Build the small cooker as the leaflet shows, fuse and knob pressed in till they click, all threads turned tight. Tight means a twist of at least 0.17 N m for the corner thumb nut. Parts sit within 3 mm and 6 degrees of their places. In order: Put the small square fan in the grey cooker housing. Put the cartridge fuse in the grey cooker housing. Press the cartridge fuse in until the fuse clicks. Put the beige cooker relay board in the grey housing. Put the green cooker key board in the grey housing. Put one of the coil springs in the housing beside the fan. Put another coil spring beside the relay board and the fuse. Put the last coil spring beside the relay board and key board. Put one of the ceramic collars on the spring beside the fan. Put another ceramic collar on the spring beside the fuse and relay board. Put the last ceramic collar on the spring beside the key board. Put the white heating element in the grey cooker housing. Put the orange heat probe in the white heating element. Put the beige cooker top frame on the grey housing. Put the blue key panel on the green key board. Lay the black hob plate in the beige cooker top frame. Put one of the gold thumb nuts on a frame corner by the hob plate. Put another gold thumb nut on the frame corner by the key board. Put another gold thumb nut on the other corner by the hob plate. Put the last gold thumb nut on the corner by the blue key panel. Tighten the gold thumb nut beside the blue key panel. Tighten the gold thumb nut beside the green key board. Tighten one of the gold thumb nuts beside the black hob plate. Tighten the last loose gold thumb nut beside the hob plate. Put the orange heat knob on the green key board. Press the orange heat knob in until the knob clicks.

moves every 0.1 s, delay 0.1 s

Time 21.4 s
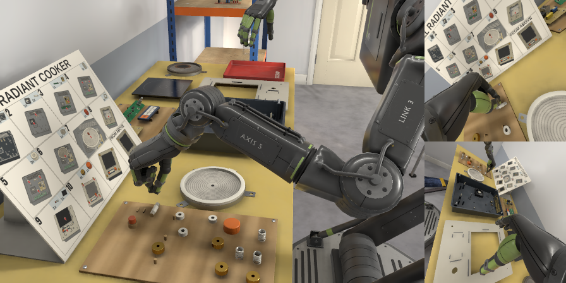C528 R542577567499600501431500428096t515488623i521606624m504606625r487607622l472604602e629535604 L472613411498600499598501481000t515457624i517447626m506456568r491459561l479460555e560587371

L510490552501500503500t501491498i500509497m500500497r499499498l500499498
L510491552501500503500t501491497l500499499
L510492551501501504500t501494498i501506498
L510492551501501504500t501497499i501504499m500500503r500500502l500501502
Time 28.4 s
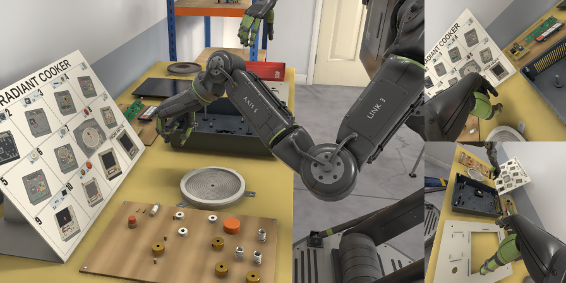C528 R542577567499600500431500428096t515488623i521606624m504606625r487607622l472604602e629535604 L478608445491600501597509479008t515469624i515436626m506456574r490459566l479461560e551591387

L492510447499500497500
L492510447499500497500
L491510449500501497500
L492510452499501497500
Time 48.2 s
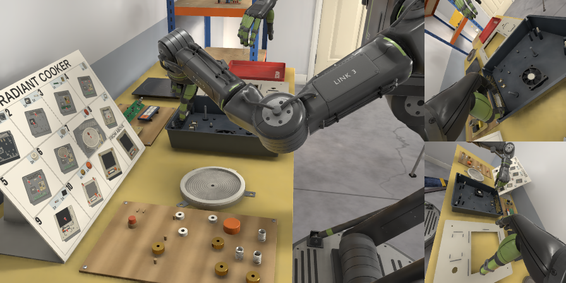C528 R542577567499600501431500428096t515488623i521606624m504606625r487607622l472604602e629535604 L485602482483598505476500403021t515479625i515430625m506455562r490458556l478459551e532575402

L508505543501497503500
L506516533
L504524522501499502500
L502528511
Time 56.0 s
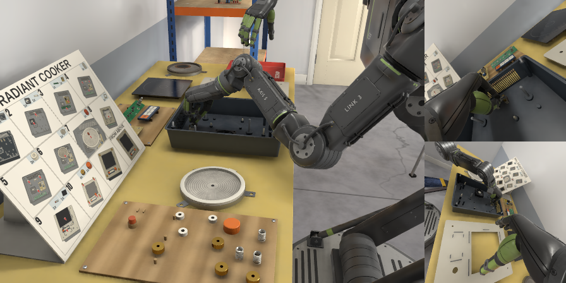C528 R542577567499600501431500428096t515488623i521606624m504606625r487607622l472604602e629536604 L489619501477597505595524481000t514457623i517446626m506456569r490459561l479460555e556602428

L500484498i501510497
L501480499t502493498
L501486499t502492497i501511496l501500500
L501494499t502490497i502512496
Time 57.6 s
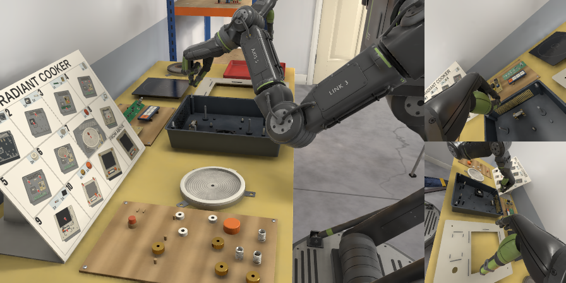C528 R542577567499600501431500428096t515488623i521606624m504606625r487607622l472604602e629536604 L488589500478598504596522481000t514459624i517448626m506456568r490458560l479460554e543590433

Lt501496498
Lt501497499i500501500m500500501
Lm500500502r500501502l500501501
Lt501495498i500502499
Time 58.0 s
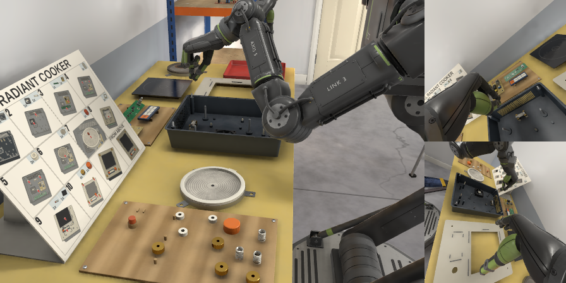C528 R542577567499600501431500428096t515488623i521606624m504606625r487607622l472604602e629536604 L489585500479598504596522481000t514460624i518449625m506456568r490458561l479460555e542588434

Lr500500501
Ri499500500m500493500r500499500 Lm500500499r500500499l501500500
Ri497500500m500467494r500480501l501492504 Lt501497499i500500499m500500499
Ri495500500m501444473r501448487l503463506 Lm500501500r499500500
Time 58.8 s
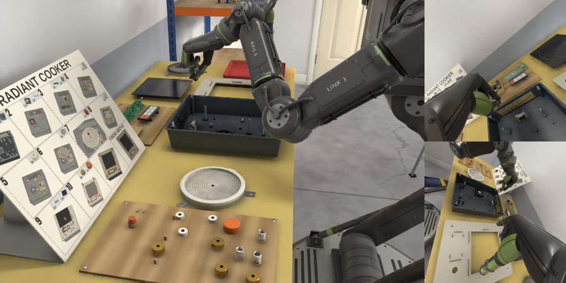C528 R542577567499600501431500428072t515488623i516605624m506545586r489541584l478543590e629536604 L489586500479598504596522481000t514461624i518450625m506457570r490459562l479460556e542588434

Rm500500494r500500498l500501493
Rm500500496r500500497l501500497
Rr500500498l500500498
Rr500500498
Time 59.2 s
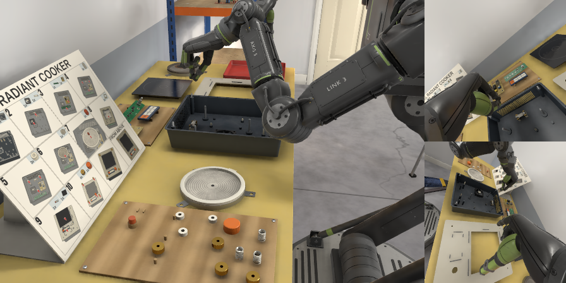C528 R542577567499600501431500428072t515488623i515605624m506544575r490540569l479539562e629536604 L489586500479598504596522481000t514461624i518450625m506456570r490459562l479460557e542588434

Rr500500499 Lt501497498 B504502500
Li501498500 B513508500
Li501499500 B525515500
L496502497500500500500t501496499m500500499r500500499l500500499 B537522500
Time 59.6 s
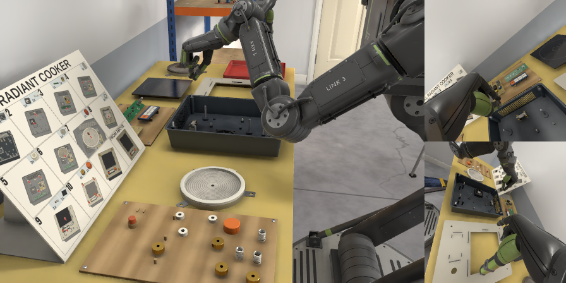C528 R541577567499600500431499428072t515488623i515605624m506543574r490540567l479539560e626536603 L487585500478597504596522481000t514461623i518450625m506456570r490459562l479460557e539588433

B546527500
Lm500500499 B550529500
Lm500500499r500500499 B551530500
Ll501499499 B549528499
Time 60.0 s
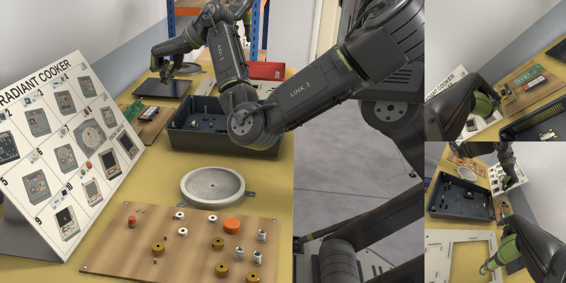C528 R519577559499600501431500427072t515488623i515605624m506543574r490540567l479539560e606536596 L466586492478598504596522481000t514461623i519451625m506456569r490459562l478460556e519588426

L503497500 B542525499
B533520500
B522513500
B510505500
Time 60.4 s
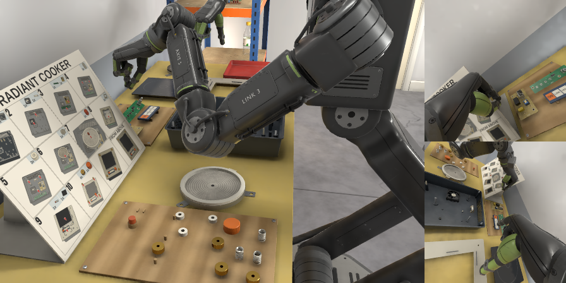C528 R499577552500600501431500428072t515488623i515605624m506543574r490540567l479539560e587535589 L445586485478598504596522481000t514461623i519451625m506456568r490459561l479460555e499588419

hold
hold
hold
hold
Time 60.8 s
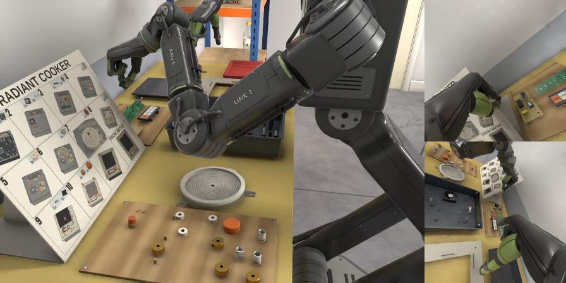C528 R497577552499600500431500428072t515488623i515605624m506543574r490540567l479539560e584535588 L444585485478597504595523481000t514461623i519451625m506456568r490459561l479460555e496588419

hold
hold
hold
hold
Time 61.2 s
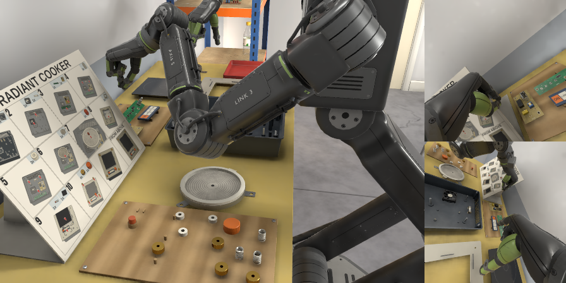C528 R496577552499600501431500428072t515488623i515605624m506543574r490540567l479539560e583536588 L443586485478598504596522481000t514461623i519451625m506456568r490459561l479460555e496588418

Li500498500
Li500498500
Lt500497498i500498500
Li500498500
Li500498500
R498497496500499500500t500511502i500483502 L502495495500501500500i500498500e496497496
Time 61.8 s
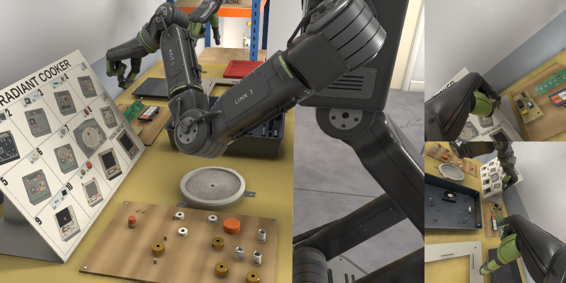C528 R497577552499600501431500428072t515488623i515605624m506543574r490540567l479539560e583536588 L443586485478597504596522481000t514461623i519451625m506456568r490459561l479460555e496588418

R492495491500498500500 L503489488500503499500i500498500e490492486
R484498484500496500500t500513501i500485501 L505488476499507499500i500498500e485489470
R476508476501494500500t500510500i500497500 L509492463498511498500i500498500e484487450
R470516470501492500500t500509500i500496500 L512495454498514497500i500498500e490489440
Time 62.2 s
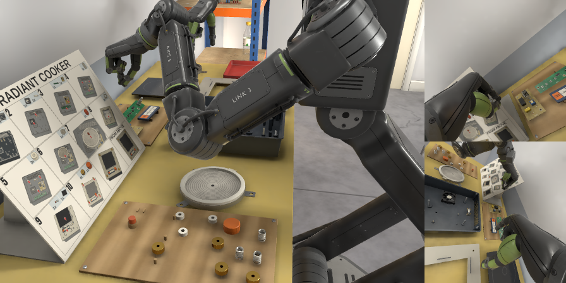C528 R493576549499600500433500425052t515499625i515589626m506543574r490540567l479539560e578536589 L444582480479598505595522475000t513461623i519451625m506456568r490459561l479460555e492585412

R466518468500491500500t500501500i500496500r500501499 L513495450498516496500e500494442
R466519468500491500500t500506500i500488499m500500498r500500498l500500498 L514495449498516496500t501496499
R466519468500491501500t500502500i500499500m500501500r500500499l501500500 L514494449498516496500
R466519468500491501500m500500501 L514494448498516496500
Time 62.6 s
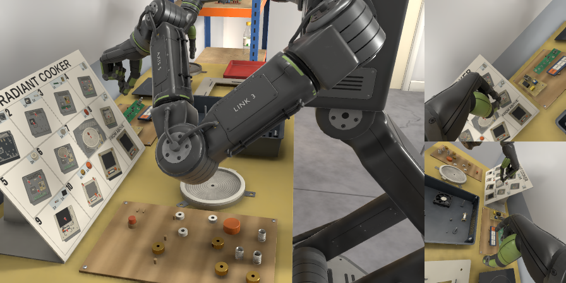C528 R478584536500600501443501418042t515506625i515583626m506543574r490540566l479539559e558539587 L449580460484599506588517455000t513461623i519451625m506456568r490459561l479460555e491583387

R466519468500491500500m500500501r500500501l500500501 L513495448498517497500
R465519467501491500500i500502500 L512495449498517497500
R465519467501492501500 L513495449498516496500
R466519468500492501500e459509471 L513495449498516496500
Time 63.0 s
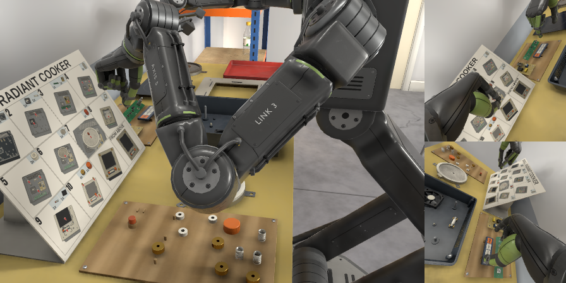C528 R463593522500600501455501410041t515508625i515584626m506544574r490540566l479539560e537544579 L455578438490599505574511434000t514461623i519451625m506456568r490459561l479460555e500580364

R466519469500491501500 L514494449497516497500
R465518468500491501500 L514494450497516497500
R466518468500491501500 L513495450498516496500e527486471
R467517470500492501500 L512495452498515496500e525488476
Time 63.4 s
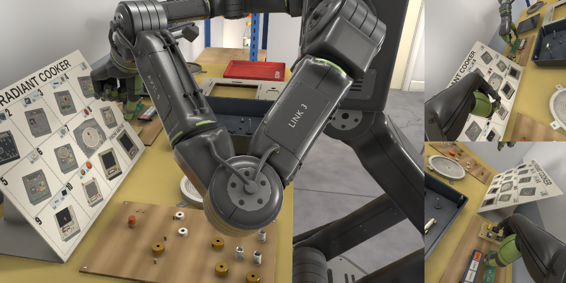C528 R447602508500600501468501405041t515508625i515585626m506544574r490540566l478539560e519549564 L460576416495600503557505418000t514461623i519451625m506456568r490459561l479460555e512573346

R470517474500493501500 L512496457498514497500e521489482
R477516480500494501500 L510500467498512498500
R486515488500496501500 L507506479499508498500
R494512496 L504507490
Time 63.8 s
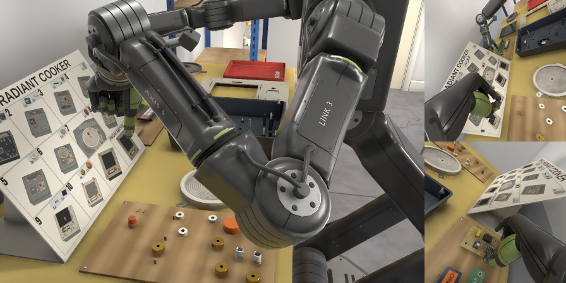C528 R434610497500600501479501402041t515508625i515585626m506544574r490540566l478539560e506553544 L465576397499600501539501408000t514461623i519451625m506456568r490459561l479460555e521569337

L503503497499501500500
hold
L501499501
hold
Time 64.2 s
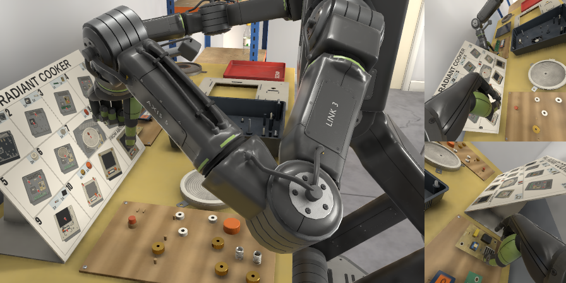C528 R432613495500600501480501402041t515508625i515585626m506544574r490540566l478539560e505555541 L466578394500600501536500407000t514461623i519451625m506456568r490459561l479460555e524569336

hold
Li500498500
R502499502 L502499503
hold
L501499502i500498500
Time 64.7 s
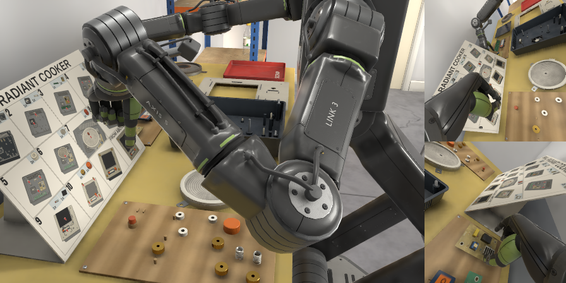C528 R432613496499600501480501402041t515508625i515585626m506544574r490540566l478539560e505555541 L465578394500600500536500407000t514461623i519451625m506456568r490459561l479460555e523569337

Li500498500
Li500498500
R501500500 Li500498500
R500506502 Li500498500
R500512503 Li500498500
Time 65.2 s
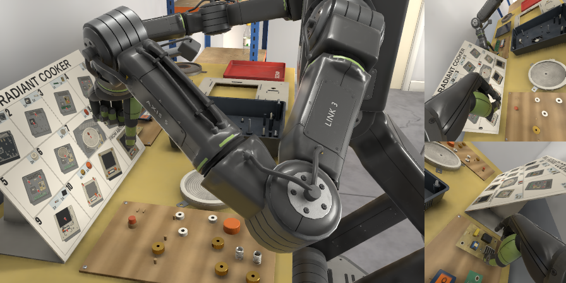C528 R432613496499600501480501402041t515508625i515585626m506544574r490540566l478539560e505555541 L465578395500600500536500407000t514461623i519451625m506456568r490459561l479460555e523569337

R500515503 Li500498500
R501513502 Li500498500
R501507501 Li500498500
R501501500 Li500498500
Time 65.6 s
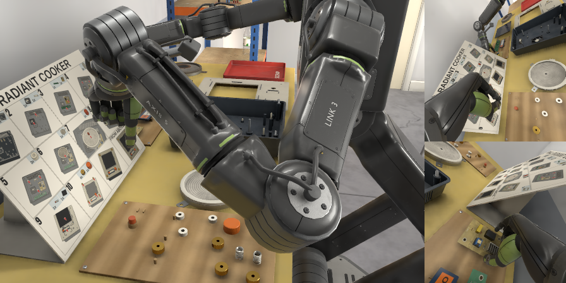C528 R432619497500600501480501402041t515508625i515585626m506544574r490540566l478539560e505558539 L465578395500600500536500407000t514461623i519451625m506456568r490459561l479460555e523569337

Li500498500
Li500498500
Rt500503500i500496500 Li500498500
Li500498500
Ri500496500 Li500498500
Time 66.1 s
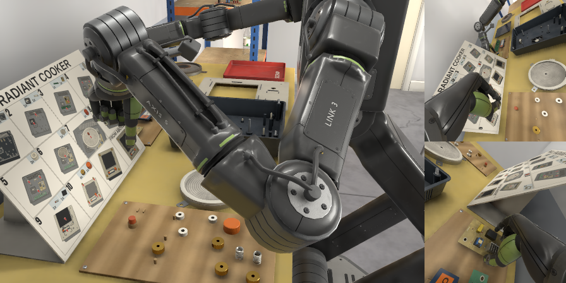C528 R432620496499600501480501402040t515508625i515584626m506544574r490540566l478539560e505558538 L465578395500600500536500407000t514461623i519451625m506456568r490459561l479460555e523569337

Ri500496500 Li500498500
Rt500502500i500495500 Li500498500
Ri500495500 Li500498500
Rt500503500i500494500 Li500498500
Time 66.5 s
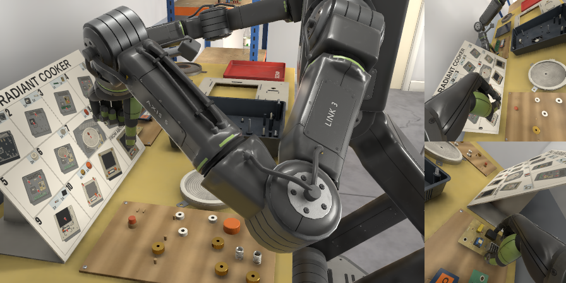C528 R432620496499600501480501402035t515511625i515578626m506544574r490540566l478539560e505558538 L465578395500600500536500407000t514461623i519451625m506456568r490459561l479460555e523569337

Rt500503500i500494500 Li500498500
Rt500503500i500497500 Li500498500
Rt500503499i500496499 Li500498500
Rt501508499i501492498m500500498r500501498l501500498 Li500498500
Rt500512498i501488497m500500497r500500497 Li500498500
R501497501i501489498m500500497l501500497 Li500498500
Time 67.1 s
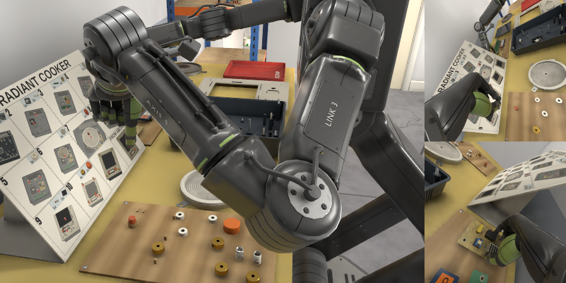C528 R432620496499600501480501402031t515513625i515574625m506544574r490540566l479539559e505558538 L465578395500600500536500407000t514461623i519451625m506456568r490459561l479460555e523569337

R502486501t500512498i501488498m500500497r500500497 Li500498500
R503474501t501512499m500500497r500500497l501500497 Li500498500
R507464502500499500500m500500497r500500497e502481516 Li500498500
R514460503 Li500498500
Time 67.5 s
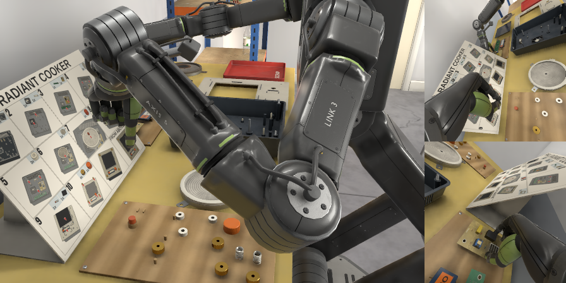C528 R432615497499600501480501402030t515514624i515573625m506544570r490540562l479539556e505556541 L465578395500600500536500407000t514461623i519451625m506456568r490459561l479460555e523569337

R527463506m500500497r500500497l500500498 Li500498500
R539473508 Li500498500
R546487510 Lt500497499i500498500
R551497510499500499500m500500497r500501498l500501498e531498538 Li500498500
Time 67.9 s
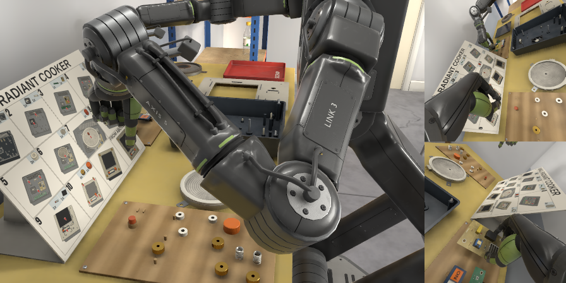C528 R442600498499600501481501402030t515513624i515573625m506544566r491540559l479539553e511549555 L465578395500600500536500407000t514461623i519451625m506456568r490459561l479460555e523570337

R553504510e533499535 Li500498500
R552506510e534500531 Li500498500
R552508510m500501499r499501499l500501499e535501528 Li500498500
R552508510 Li500498500
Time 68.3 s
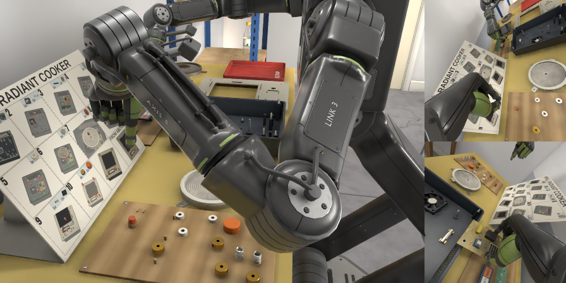C528 R464601502499600501480500402030t515513624i515573625m506544564r491540557l479540552e526549571 L465578395500600500536500407000t513461623i519451625m506456568r490459561l479460555e523569337

R553508510 Li500498500
R552507510r500502499l500501500 Li500498500
R552507510 Li500498500
R551508510500500499500 Li500498500
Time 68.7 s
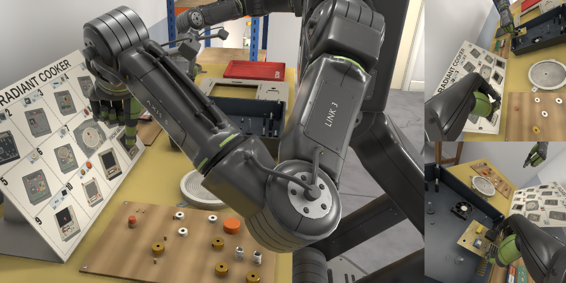C528 R487605506499600500480500402030t515513624i515573625m506545563r490542556l478541551e543549581 L466578395500600500536500407000t513461623i519451625m506456568r490459561l479460555e523570337

R545513509 Li500498500
R536518507 Li500498500
R522520504e514499503 Li500498500
R510519502 Li500498500
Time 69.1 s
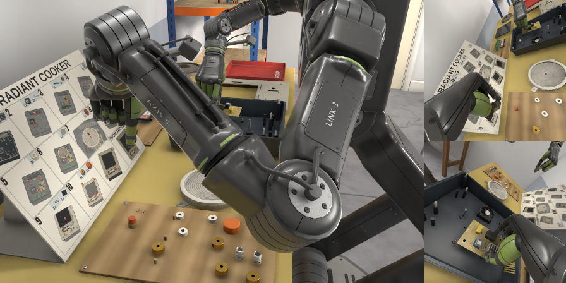C528 R506611510499600501480500402030t515513624i515573625m506545563r490543556l478542551e559548586 L466578395500600500536500407000t513461623i519451625m506456568r490459561l479460555e523570337

R502512501 Li500498500
Li500498500
Li500498500
Li500498500
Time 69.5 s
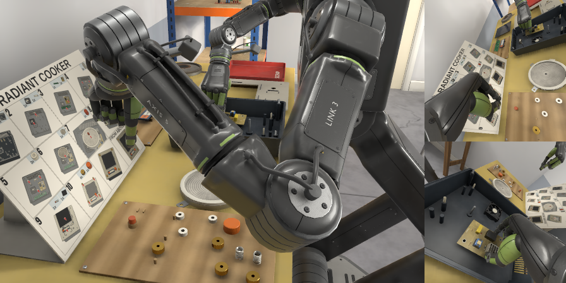C528 R508616510500600500480500402030t515513624i515573625m506545563r490543556l478542551e560549586 L465578395500600500536500407000t513461623i519451625m506456568r490459561l479460555e523570337

R501499500 Li500498500
R500501498500500497500 Li500498500
R499503496500499495500 Li500498500
R498504497500499496500 Li500498500
R499505498500500498500 Lt501496499
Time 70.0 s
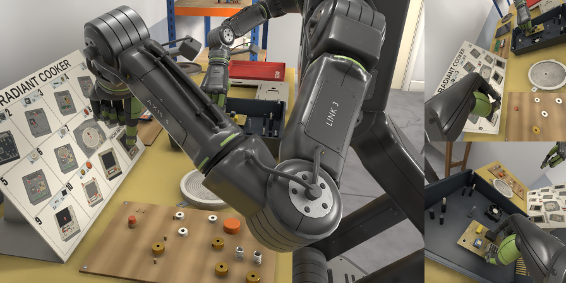C528 R508617509504600500481501402030t515513624i515573625m506545563r490543556l478542551e558550586 L466578395500600500536500407000t513461623i519451625m506456568r490459561l479460555e523570337

R501506499
R501506500
hold
hold
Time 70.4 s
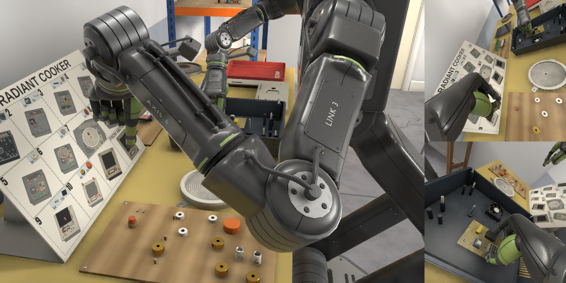C528 R508620509506600500481502402030t515513624i515573625m506545563r490543556l478542551e556551585 L466578395500600500536500407000t513461623i519451625m506456568r490459561l479460555e523570337

hold
Rt500506499i501494499
Rt500501500i500499500 Li500498500
Rt500498500i500502500 Li500498500
Rt500496500i500504500 Li500498500
Rt500495500i500509500m500499503r500499502l500499501 Li500498500
Rt500497500m500500506r500497503l500499503 Li500498500
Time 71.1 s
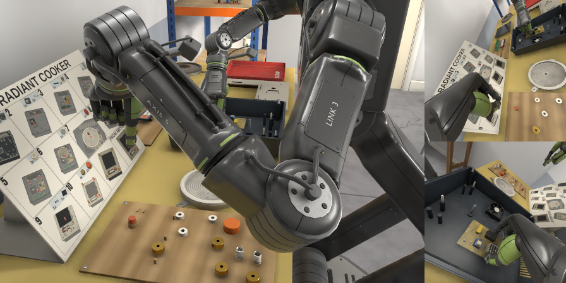C528 R508620509505600500481501402035t515510624i515576625m506545563r490543556l478542551e556551585 L466578395500600500536500407000t513461623i519451625m506456568r490459561l479460555e523570337

Rt500501500i500505500m500498507r500498506l500499503 Li500498500
Rt500503500i500501500m500500506r500499504l501498506 Li500498500
Rm500500505l500500503 Lt501497499i500498500
Rr500500502l500500503 Li500498500
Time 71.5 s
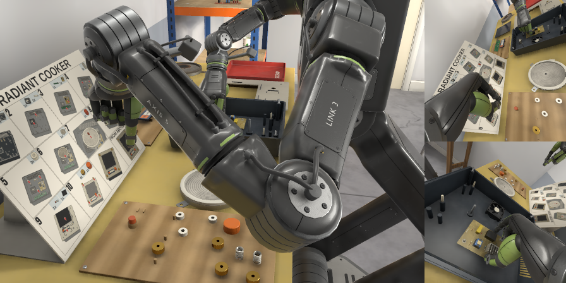C528 R508620509505600500481501402038t515510624i515582625m506543571r490540561l478539556e556551585 L466578395500600500536500407000t513461623i519451625m506456568r490459561l479460555e523570337

R501497500m500500503r500500502l500500502 Li500498500
R501491500r500500502l501499503 Li500498500
R501487501m500500501r500500502 Li500498500
R501487501r500500502 Li500498500
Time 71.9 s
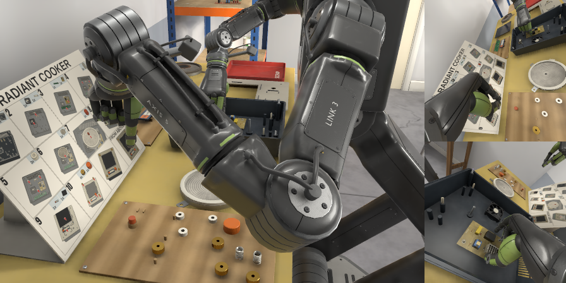C528 R508618509505600500481501402037t515511624i515582625m506543574r490540564l478539559e556551585 L466578395500600500536500407000t514461623i519451625m506456568r490459561l479460555e523570337

R500490500r500500502 Li500498500
R500495500 Li500498500
Li500498500
Li500498500
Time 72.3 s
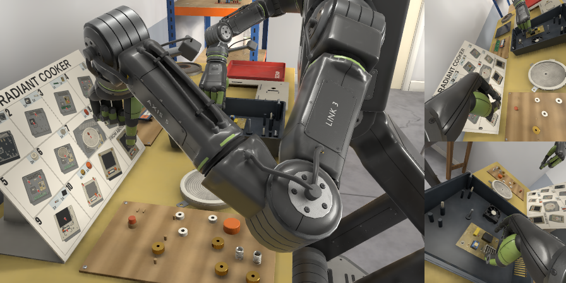C528 R508615509505600500481501402037t515511624i515582625m506543574r490540566l479539560e557549586 L466578395500600500536500407000t514461623i519451625m506456568r490459561l479460555e523570337

Li500498500
Li500498500
Li500498500
Li500498500
R500500500 Li500498500
Li500498500
Li500498500
R501499500 Li500498500
R501497500t500506500i500494500 Li500498500
R500486500t500512500i500488500 Li500498500
R498474502i500488500 Li500498500
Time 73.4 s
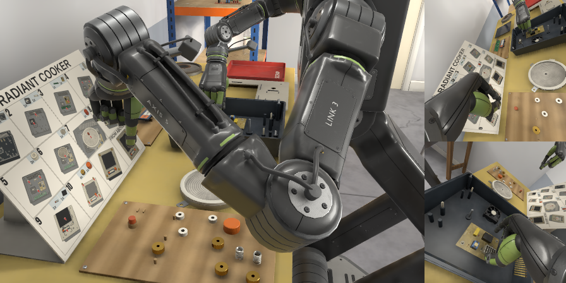C528 R508614509506600500481502402033t515514624i515579625m506543574r490540566l479539560e557549586 L466578395500600500536500407000t514461623i519451625m506456568r490459561l479460555e523570337

R492466505500501502500t500510500i500489500 Li500498500
R483464509500501504500t500503500i500495500 Li500498500
R472473515501502508500t500503500i500496500 Li500498500
R462486521501503510500t500501500i500499500 Li500498500
